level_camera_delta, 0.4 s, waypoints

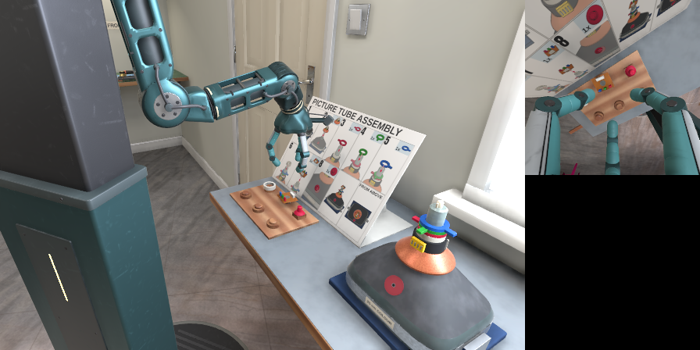R 82 369 805, 0 100 0, -55 0 -83, 61, tips 0 -39 152, 34 19 153, -33 19 152. Base. Camera 523, 0 45 89, 100 0 0

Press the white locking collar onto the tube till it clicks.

R446572592500490501501t500500500i501500500m500500500
